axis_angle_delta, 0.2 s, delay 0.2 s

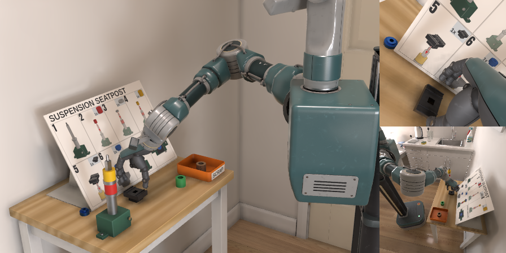R 543 -225 822, 0 -1 -100, 92 -38 0, 66, tips 15 6 124, 23 87 126, 6 87 125, -10 40 66, -22 39 60. Base. Camera 136 979 1469, 18 -92 -36, -98 -18 -3

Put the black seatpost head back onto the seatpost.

position: 0.0 0.0 -1.0; rotation: -0.14 -0.79 -0.59 0.2; gripper: 6.6; thumb: 0.0 0.0 0.0; index: 0.0 0.0 0.0; middle: 0.0 0.0 0.0; ring: -0.1 0.0 0.0; little: 0.0 0.0 0.0
base: 0.0 0.0 0.0
